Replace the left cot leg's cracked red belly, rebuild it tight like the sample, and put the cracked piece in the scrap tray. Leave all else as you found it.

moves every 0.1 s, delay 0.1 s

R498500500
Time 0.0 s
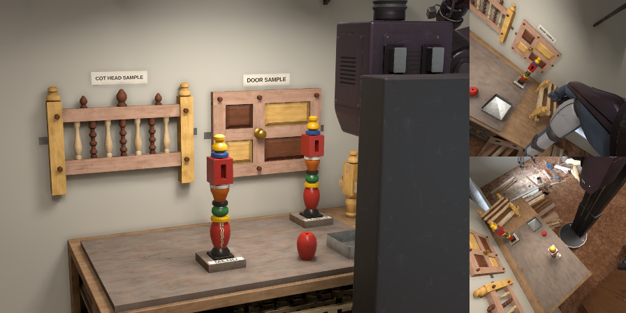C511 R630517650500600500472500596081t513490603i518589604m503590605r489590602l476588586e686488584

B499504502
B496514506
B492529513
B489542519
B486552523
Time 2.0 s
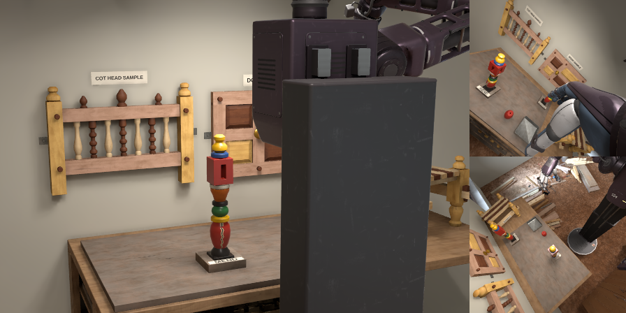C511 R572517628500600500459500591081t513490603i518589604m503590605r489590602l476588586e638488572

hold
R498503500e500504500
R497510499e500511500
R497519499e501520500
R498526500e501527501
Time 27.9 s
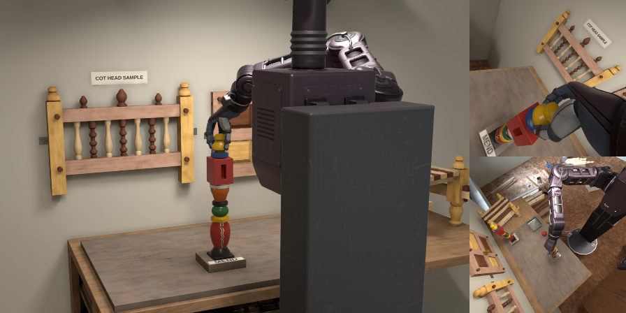C511 R492570652501600500418501557036t513514604i520563605m505563605r492534549l482533544e573512618

R499499499500454501500t499508499i499496500m500496499r499501500
R499500498500452501500t499511498i499495499m500495498r499501500e487532506
R499500498500446500500t499510498m500495499r500501499
R499499497500451501500t499510498r500501499l500501499
R498499497500470501500t499513498i500494499m500493499
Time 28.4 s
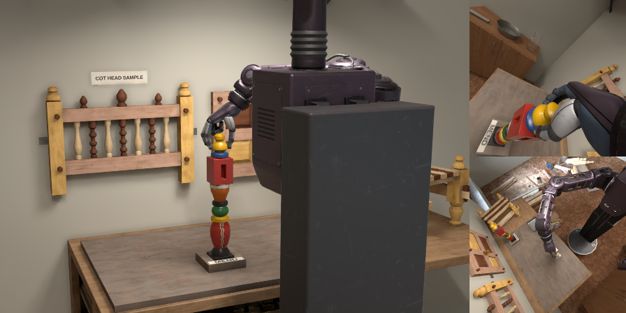C511 R492570652500600500403500477036t513514605i520563605m505563605r492535548l482534544e564526620

Rt499516497i500493499m500492498
Rt499517497r500501499
Rt500515497m500493498
Rt500514497
Rt500513498i499494499m500494498
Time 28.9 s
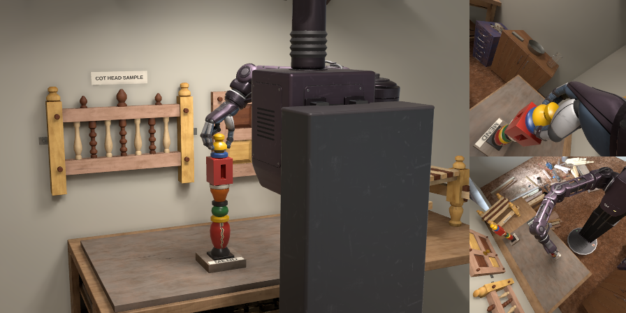C511 R492570652500600500408500461036t512514604i520562605m505563606r492536547l482535543e562527620

Rt500512498i499495499
R499499499m500495498
hold
Rt500513498i499494499m500494499
Rt500515497i499493499m500493498
Rt500516497m500492498
Rt500513498i499494499m500494499
R499499498500502500500t500505500i500498500m500498500
R499499498500506500500t500499500i500501500m500501500
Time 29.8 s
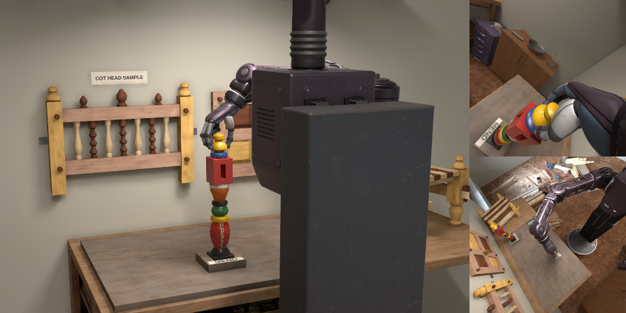C511 R492570652500600500408500461036t512514604i520563605m505563605r492536547l482535543e562527620

R500499499500524499500t500497500i500503500m500503500e522490501
R500499500500544499500t500496500i500505500m500505500
R500499499501553500500t500496500e533469496
R500499498501550501500t500498500i500503500r500500501l500500501e518460492
R499499498500547501500r500499504l500499503
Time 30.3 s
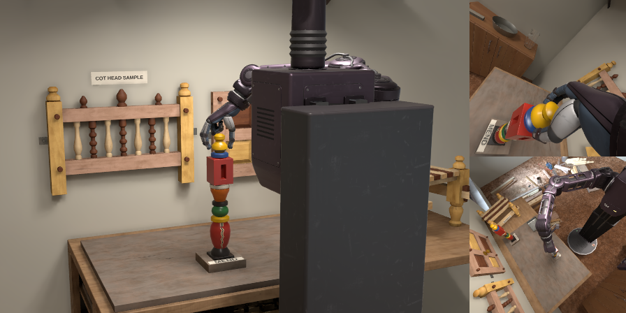C511 R492570653501600501401501517046t512509605i520568605m506568606r492536547l482535543e573516619

R498499499499547501500i500501500r500497504l501497503
R498499498499546501500r500499504l500499503e485470491
R500499499500550501500r500501503e483487496
R500499499500556500500r500500503l500500501
R500499500500560500500t501501500r500500502l500500501
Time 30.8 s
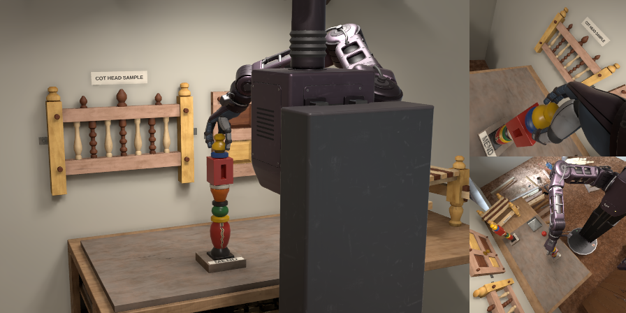C511 R492570653500600499445501583047t512509605i520569605m506569606r492535553l482534547e565504615

R499499499500561500500i500499500m500498500r500499502l501499503
R499500498501562500500t500505500i500495500m500495500r500499502e449499489
R500500498500562500500t500505500m500495500e443500484
R500499497500546500500t500505500i500495500m500496500
Rt501505499i500499499m500498499
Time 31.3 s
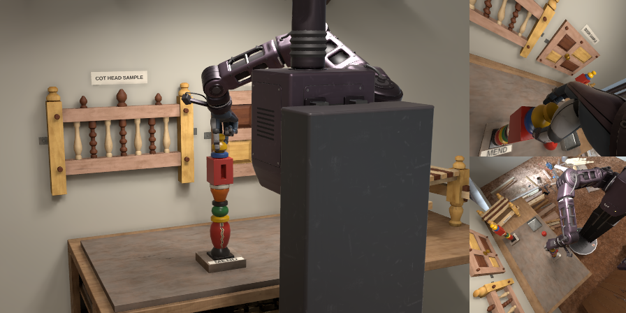C511 R492570653499600500542500591039t512512605i520564605m505564606r492534556l482533550e543503610

R500500498500490499500t501516497i499493499m500493498r500500498l500501499e505495500
R501499500500463499500t503528492i499487497m499487495l500500498
R500499499500445500500t503532489i499484496m499484494r500500497
R500499498500439500500t502531490i499483496m500483495l501500498e555504515
R499499498500438500500t501528492i498484497m500485496r500500498l501500498
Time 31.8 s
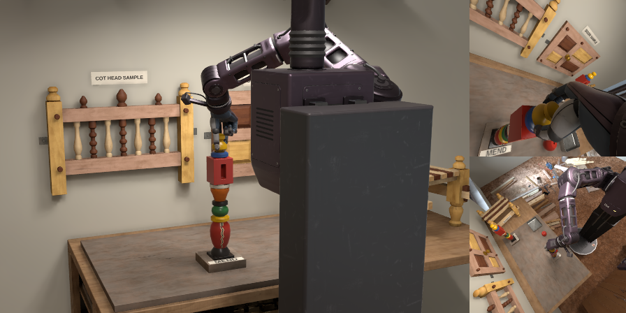C511 R492570653500600500502500600034t513516604i520563605m505563605r492534553l482533548e556501613

R499499499500438500500t500523494i498487498m500487497r500500498
R498499498500442501500t500518496i498491498m500491497r500500498l500500498
R498499498500447501500t499513498i499493499m500493498r500500498
R498499499500451501500t499508499i500496499m500496499r500500498l500500498
R499499499500452500500t499507499i500497499m500497499l500501499
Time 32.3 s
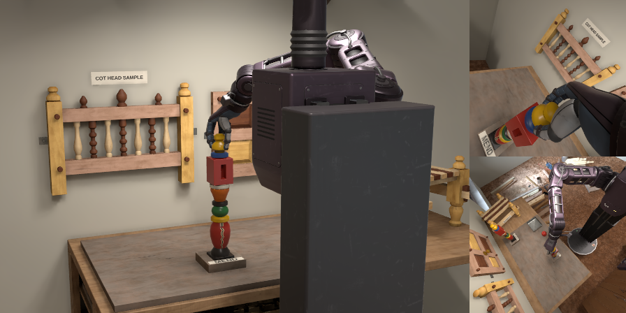C511 R492570653501600500418501558036t513514605i520562605m505562605r492533550l483533545e573512618

R499499498500451500500t499506499i500498499r499501499
R499499498501448500500t499507499i500498500
R499499498501444501500t499511499i499495500m501495499r500502500
R499499497500453501500t499506500i500497500m500497500r500501500
Rt500499500i500500499m499500500r500499500
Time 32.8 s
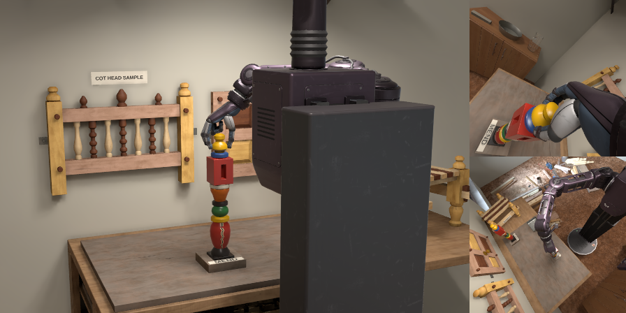C511 R492570653500600500403500476036t513514605i520563605m505563605r492535549l482534544e564527620

R499500498501506500500t500498500i500502500m500502500r500499500e507496500
R500499499501536499500t500496500i500505500m500505500
R501499499501551499500t500496500i500505500m500505500
R500498498500552501500e525464494
R499499498500549501500t500499500m500502500r500500502l500500501
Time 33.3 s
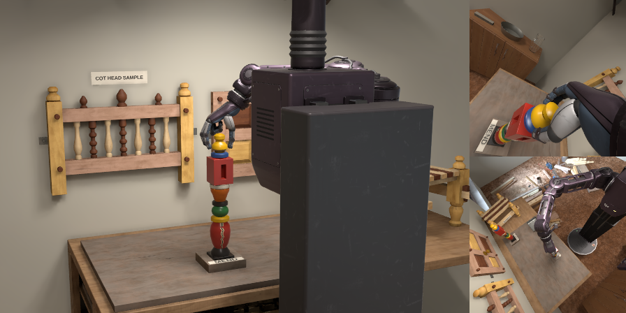C511 R492570653501600500401501510046t513509605i520568605m505567606r492534549l482534544e573519620

R498499499500547501500
R499500499500547500500t500501500r500501504l500499504
R500499499499549500500r500500503e483481494
R500499499500555500500r500500503l500499503
R499499499500560501500
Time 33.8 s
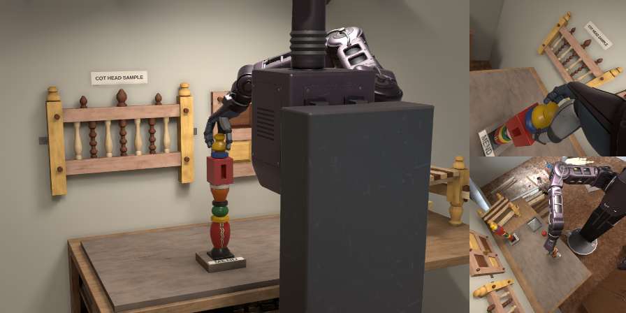C511 R492570653501600499439501579047t513509605i520568605m505569606r492534553l482533548e567505616

R499499500501562500500r500500502l500500502e454491492
R499499499500562500500t500504500i500495501m501495500e448494489
R500499498500562500500e444497485
R500499497500553500500t500505500i500495500m500495500e450502485
R500499497500533499500t500505499i499498499m500498499l501500500
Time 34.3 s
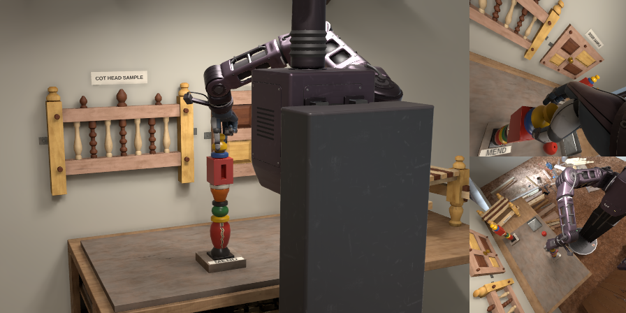C511 R492570653499600500536500593040t512511605i520564606m506564606r492534556l482533550e543503610

Rt501517497i499493499m500493498r500500498l501500498
R501500498500502500500t503529492i498487497m500487495
Rt504532490i498485496m499485495r500500497l500500498
Rt504530491i498484496m499484495l500500498
Rt503526493i499485497m499485496r500500498
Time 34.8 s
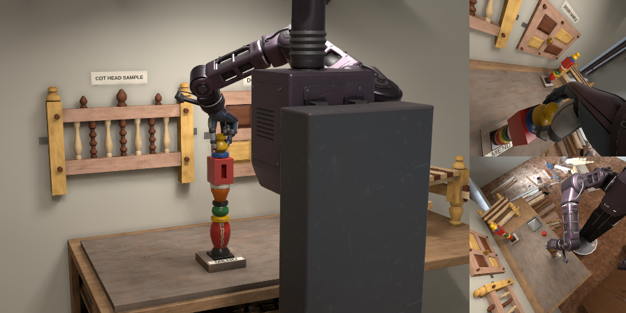C511 R493570653500600500553500585034t512515604i520562605m505563605r492534553l482533548e540503609

Rt502522495i499488498m500489497r500500498l501500498
Rt502516497i499492499m500492498r500500498
Rt501511498i499494499m501494499r500500498l500500498
R501500498t501508499i499496499m500496499r500500498l500500498
Rt500506499i499497499m500497499r500501498
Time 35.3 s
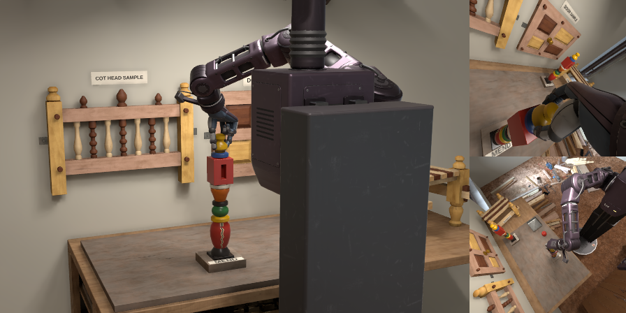C511 R493570653500600500553500585036t513514605i520562605m505562605r492534550l482533545e540503609

Rt500506499l500501499
Rt500508499i500496500m500496499r499501500l500501500
Rt501514498i500494499m500494499l500501500
R499500498500499500500t501521496i499490499m500491498r500501500l500501500
R499500498500495500500i499491498r500501499l500501499
R500500499500478500500t501517497r500501498
R500500499500457500500t500514497i499493498m500493498e535488507
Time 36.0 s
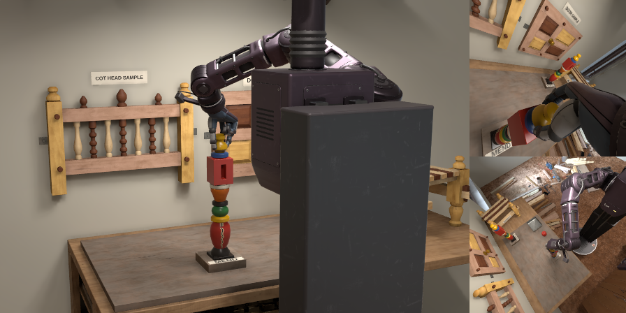C511 R492570653500600500544500590035t513514605i520562605m505562605r492536548l482535543e543502610

R500500498500443500500t500512498i499494499m500494498e550495512
R500500498500439500500t500511498i499495499
R500500499500438500500
R499500499500439500500t500513498i499494499m500494499
R499499499500443500500t499515498i499493499
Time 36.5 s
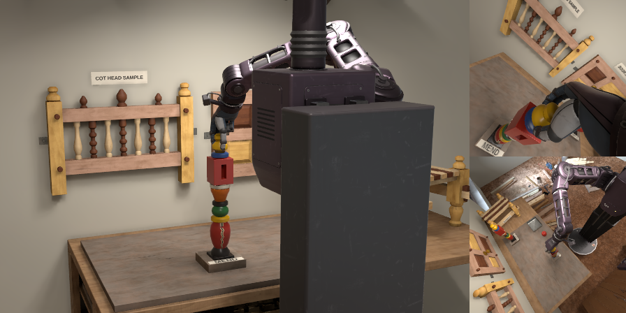C511 R492570653501600499448501586036t513514604i520562605m505562605r492536547l482535543e566504616

R499499499500449501500t499516497i499492499m500493498
R499500499500454501500e516525507
R499500499500454501500t499513498i499492499
R499500498500454500500t499512498i499494499m500494499
R500500498500450500500t499510498i499495499m500495499
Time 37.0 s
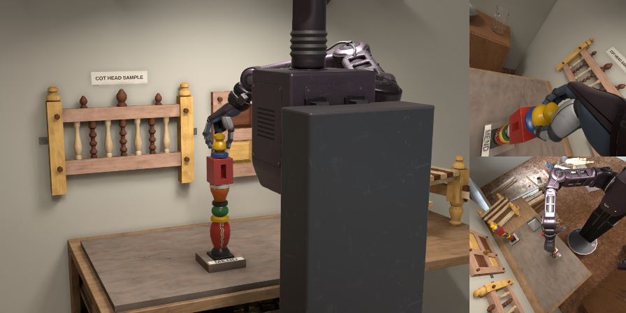C511 R492570652501600499402501520035t513514605i520562605m505562605r492536547l482535543e573518619

R500500498501444500500t499509498
R499500497501453501500t499505500i500497500m500497500e464518502
Rt500501500i501500500m500499500
R500499498501507500500t500498500i500502500m500502500
R501500499500536499500t500497500i500505500m500505500
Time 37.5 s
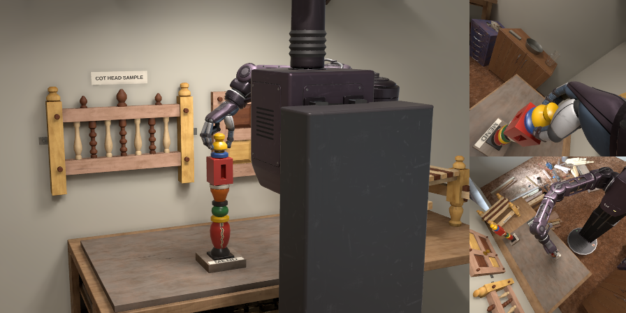C511 R492570652500600500405500468039t513512605i520563605m505563606r492536547l482535543e564526620

R501499500500551500500t500496500i500506500m500507500r500500501l500500501e534474497
R500499499500552501500t500497500m500505500r500499504l500499503e521460493
R498498498500548501500t500499500i500502500r500499503l500499502
R498499498500547500500r500499505l500499504
R498499498500546500500t500501500r500499504e484464489
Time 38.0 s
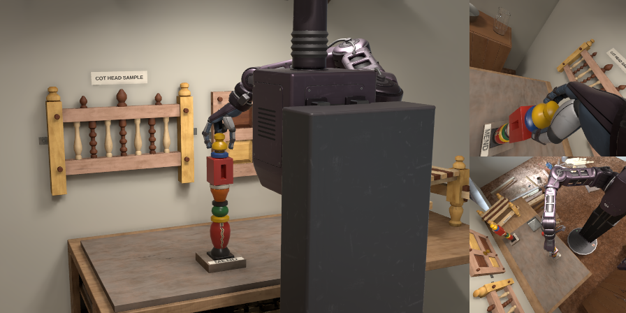C511 R492570653501600500412500548048t513509605i520569605m505569606r492535551l482534546e572508617

R500499499500548500500m501500500r500499504l501499503e484483494
R501499499500553501500r500500502l501499502e480496498
R500499500500559501500r500500501l500500501
R499499500500561501500l500500501
R498499498500562500500t500505500i500495500m500495500e447494489
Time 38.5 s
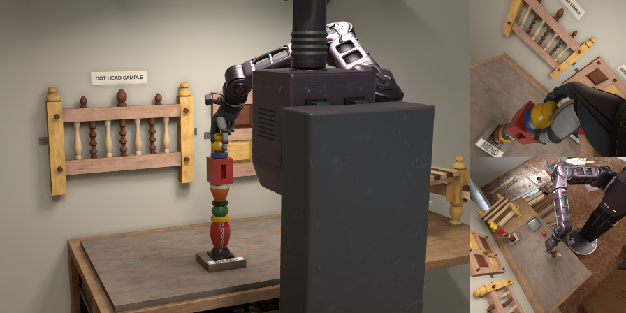C511 R493570653499600499484500599047t513509605i520569605m506569605r492534555l482533550e559503614

R499500498500562499500e444499486
R500499497500555499500t500505500i500495500m500495500e447500483
R500500497500532500500t501504499i499498499m500498499
R500499498500504500500t501516497i499493499m499493498r500500498l500500498
R501499499500472500500t503529492i498487497m499488496l501500498
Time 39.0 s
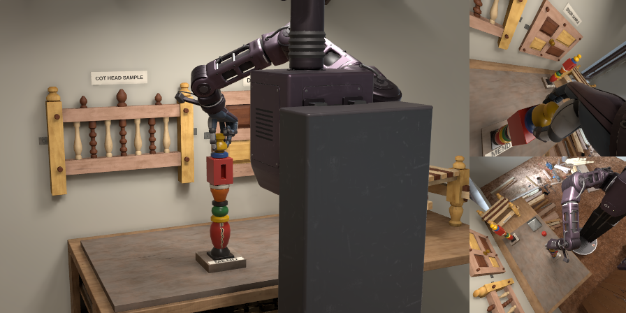C511 R492570653500600500549500587037t512514604i520564605m505564605r492534555l482533550e541502609

R501499499500451500500t503532489i498484496m499485495r500500497
R500499498500440500500t502532490i498482496m500484495l501501498e555504517
R499499498500439500500t501528491i499483496m500485495r500500498
R499499499500438500500t501524493i499486497m501488496r500500498l500500498
R499499499500439500500t500519496i499490499m501492498r500500498l500500498
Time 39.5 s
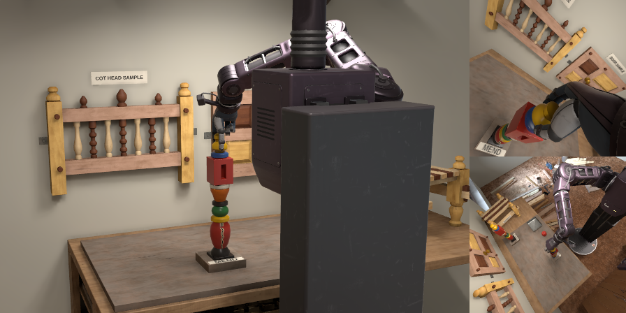C511 R492570653501600499460501592034t513516604i520563605m505562605r492534551l483533546e564504615

R499499498500444501500t499513498i499493499m501494499r500500498
R498499498500449501500t498509498i499494499m500496499r500500498l500500498
R499499498500452501500t498506499i500496499m500497499r500501498l500501498e513529507
R499499498501453501500t499505499m500498499l500501499
R499499498501454501500t500508499m500497499r499501500l500501501
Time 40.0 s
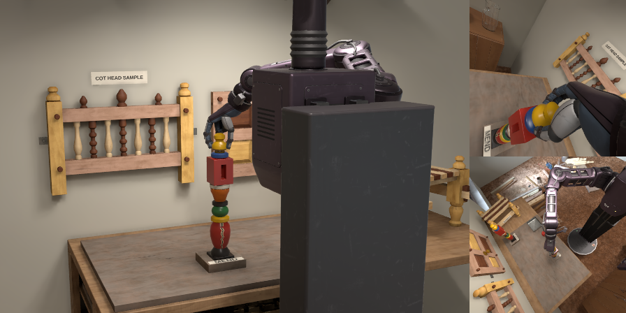C511 R492570652500600499404501529037t512514604i520563605m505563605r492535548l482534543e574516619

R499499498501449500500t500513498i499493499m500494499l500500501
R499499497500445500500t501519496i499490499m500491498
R499499497500459501500t501520495i499489498r500501499l500500499e466513500
R499499497500480501500t501519496l500501499
Rt500516497i499491499m500492498l500501499
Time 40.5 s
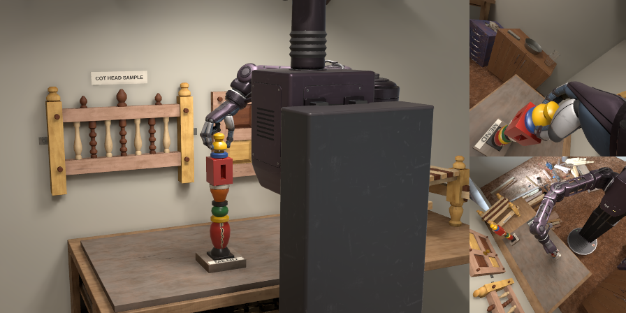C511 R492570652499600499408499461035t512515604i521563605m505563605r491536548l482535544e562526620

Rt500514498i498493499m500493499r500501499
R500499498t500512498i498494499m500495499
Rt500510499i499495499m501496499
Rt500507499i500496499m501497499
Rt500507499r500499501l501499501
